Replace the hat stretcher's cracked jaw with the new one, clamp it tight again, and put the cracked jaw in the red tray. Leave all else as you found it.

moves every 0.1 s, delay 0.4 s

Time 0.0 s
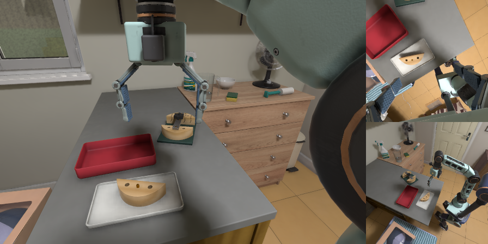C527 R488542331500600500600500494138e528508262

hold
R500499500
R500495500e500495500
R500489500e500488500
R500484500e500483500
R500480500e500481500
R500476500e499480502
R500474500e499479502
R500477500e499479501
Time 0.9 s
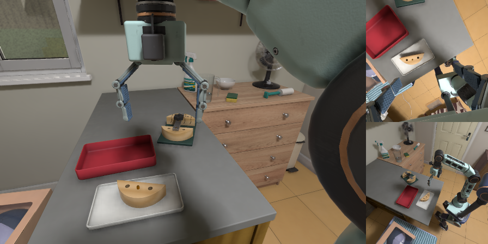C527 R488542331500600500600500494138e528507262

R500479500e500479500
R500480500e500479500
R500480500e500479500
R500480500e500479500
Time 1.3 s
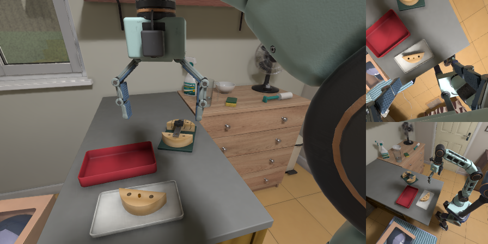C527 R488540331500600500600500494138e528508263

R500480500e500479500
R500479500e500479500
R500480500e500479500
R500480500e500479500
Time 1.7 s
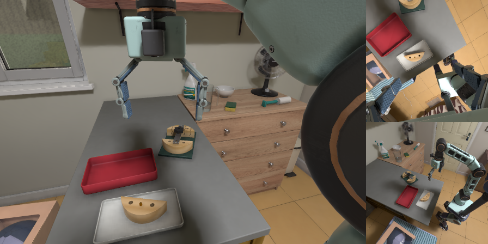C527 R488540331500600500600500494138e528508263

R500480500e500479500
R500479500e500479500
R500478500e500479500
R500479500e500479500
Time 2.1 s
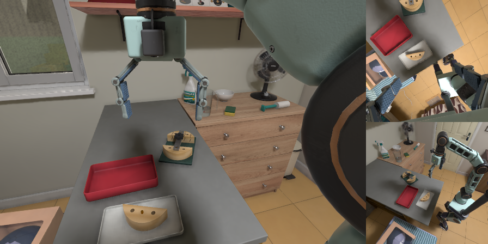C527 R488541331500600500600500494138e528507263

R500480500e500479500
R500480500e500479500
R500480500e500480500
R500482500e501480499
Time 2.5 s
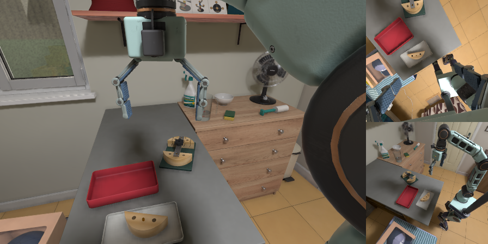C527 R488540331500600500600500494138e528507263

R500487500e502479497
R500493500e501487497
hold
hold
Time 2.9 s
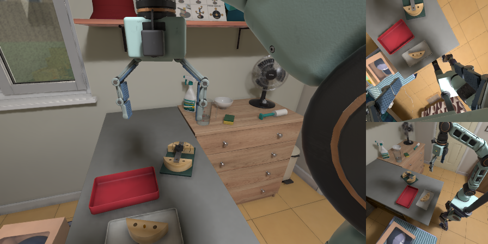C527 R488540331500600500600500494138e528507263

hold
hold
hold
B499498503
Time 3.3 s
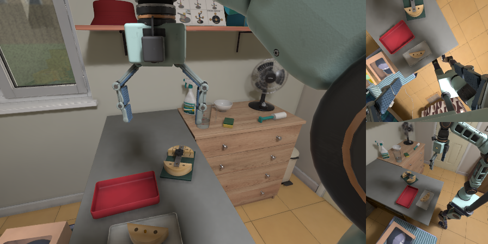C527 R488542331500600500600500494138e528508262

B499494507
B498491511
B497488515
B496485518
B496481522
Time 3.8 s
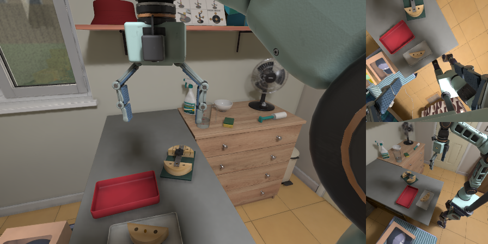C527 R488542331500600500600500494138e529508262

B496479526
B495476529
B494474532
B494471535
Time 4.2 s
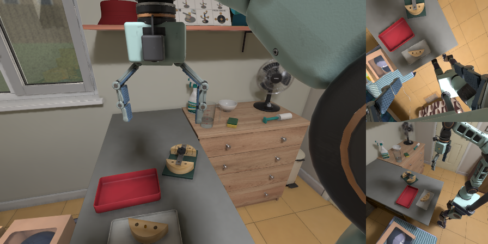C527 R488542331500600500600500494138e529508262

B494469537
B494467540
B493466542
B493464544
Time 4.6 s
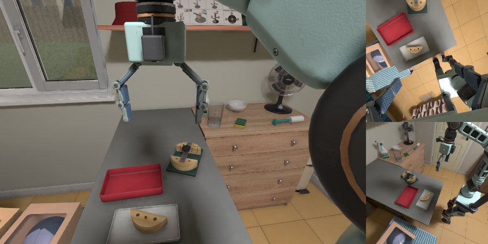C527 R488542331500600500600500494138e528508262

B492462546
B492461547
B492460548
B493460548
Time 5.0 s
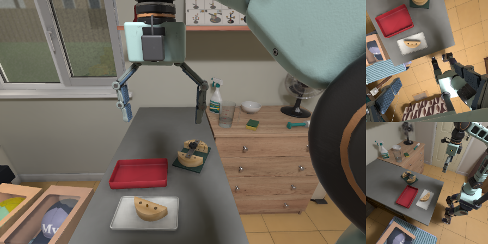C527 R488542331500600500600500494138e530508261

B493460549
B492461548
B492461548
B493462547
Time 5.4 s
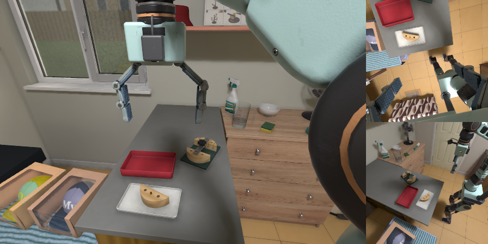C527 R488542331500600500600500494138e530508261

B493462546
B493463544
B493464543
B493466541
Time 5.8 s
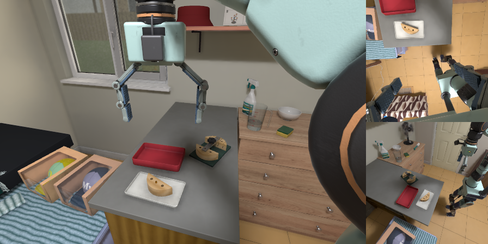C527 R488542331500600500600500494138e530508262

B493468540
B494470537
B494472534
B494475530
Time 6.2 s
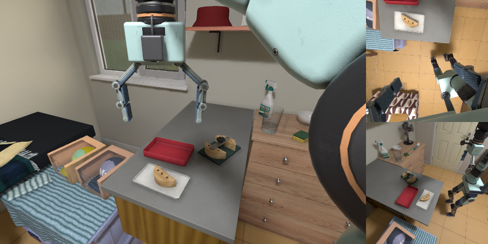C527 R488542331500600500600500494138e528508262

B495478527
B496481524
B497483520
B497486516
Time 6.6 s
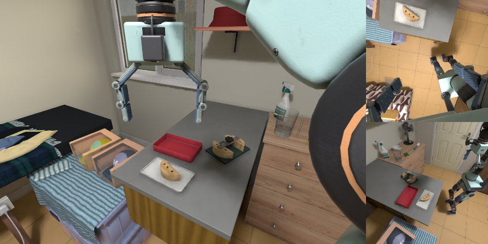C527 R488542331500600500600500494138e528508262

B497489513
B498493509
B499496505
hold
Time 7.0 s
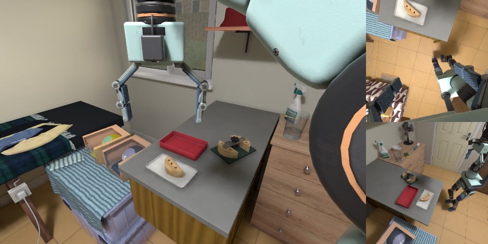C527 R488542331500600500600500494138e528508262

hold
hold
hold
B501498502
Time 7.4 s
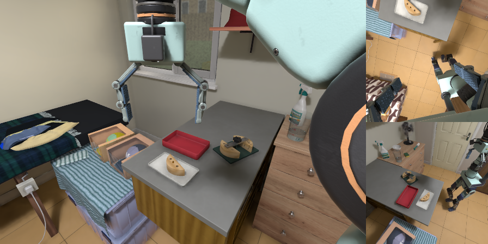C527 R488542331500600500600500494138e528508262

B502495504
B504492507
B505489509
B507487511
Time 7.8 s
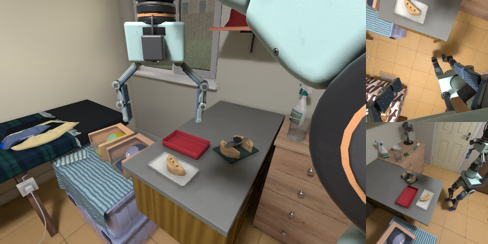C527 R488542331500600500600500494138e528508262

B508485512
B509483514
B510480517
B511478519
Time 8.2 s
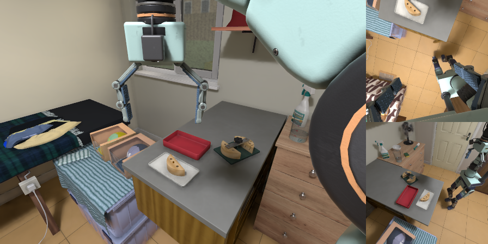C527 R488542331500600500600500494138e528508262

B512476521
B514474522
B515472524
B515470525
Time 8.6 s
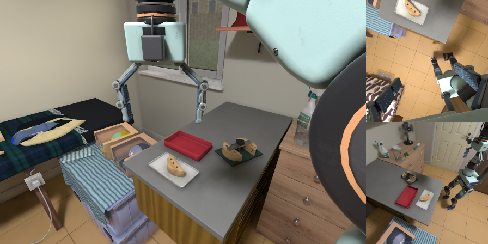C527 R488542331500600500600500494138e528508262

B516468527
B517467528
B519465530
B519464530
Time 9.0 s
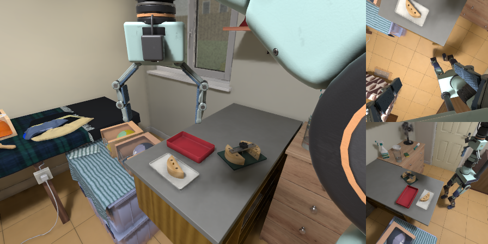C527 R488542331500600500600500494138e528508262

B520463531
B520463532
B521462534
B521461534
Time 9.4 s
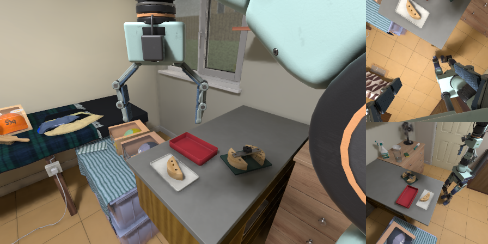C527 R488542331500600500600500494138e530508263

B521460533
B521460534
B521461534
B521461534
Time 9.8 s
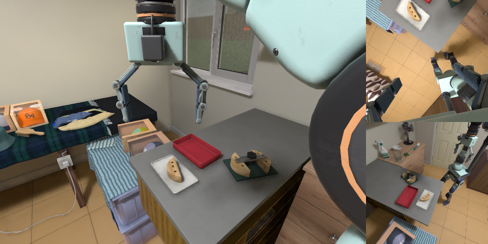C527 R488542331500600500600500494138e528508262

B521461533
B520461532
B520461532
B520462533
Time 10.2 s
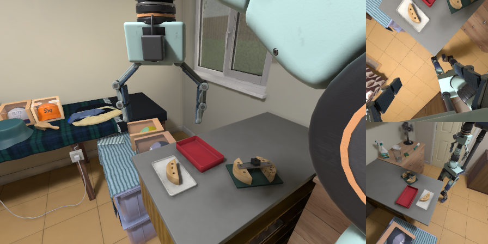C527 R488542331500600500600500494138e530508263

B520463532
B519465530
B517467528
B517468528
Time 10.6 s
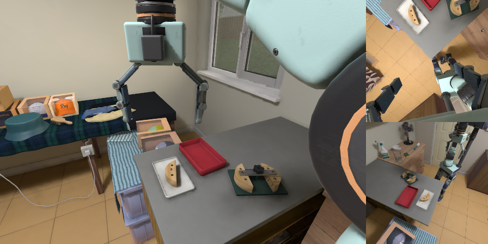C527 R488542331500600500600500494138e528508262

B516469527
B515470525
B514472523
B513475521
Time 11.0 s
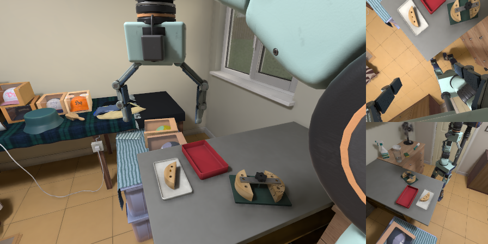C527 R488542331500600500600500494138e528508262

B513477520
B511479518
B510480517
B508483514
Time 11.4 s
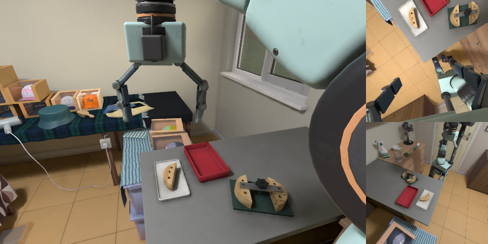C527 R488542331500600500600500494138e528508262

B507486512
B506489510
B505491508
B503493505
